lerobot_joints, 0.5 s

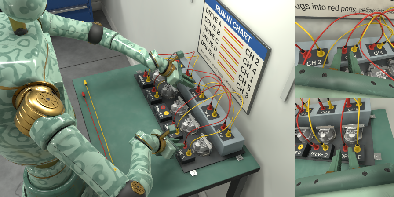R joints 61 58 -97 117 11 -56 -79, 494 -219 73, 77 20 -61, 26 -97 1, 18. L joints 64 17 -76 75 34 -54 -113, 661 23 121, 75 -28 -60, -35 -94 -1, 18. Torso joints 357. Base. Camera 124 -855 1052, 25 66 -71, 94 -35 0
{"right_j1.pos": 61.0, "right_j2.pos": 58.1, "right_j3.pos": -96.7, "right_j4.pos": 117.0, "right_j5.pos": 10.7, "right_j6.pos": -55.5, "right_j7.pos": -79.2, "right_grip.pos": 16, "left_j1.pos": 64.3, "left_j2.pos": 16.5, "left_j3.pos": -76.0, "left_j4.pos": 75.1, "left_j5.pos": 33.7, "left_j6.pos": -54.1, "left_j7.pos": -112.6, "left_grip.pos": 16, "t1.pos": 357.1, "forward.pos": 0.0, "left.pos": 0.0, "turn_left.pos": 0.0}

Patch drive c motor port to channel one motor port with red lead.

{"right_j1.pos": 76.3, "right_j2.pos": 65.8, "right_j3.pos": -103.3, "right_j4.pos": 130.8, "right_j5.pos": 41.2, "right_j6.pos": -64.3, "right_j7.pos": -105.2, "right_grip.pos": 16, "left_j1.pos": 78.1, "left_j2.pos": 25.2, "left_j3.pos": -77.1, "left_j4.pos": 95.5, "left_j5.pos": 69.5, "left_j6.pos": -83.8, "left_j7.pos": -119.5, "left_grip.pos": 16, "t1.pos": 357.1, "forward.pos": 0.0, "left.pos": 0.0, "turn_left.pos": 0.0}
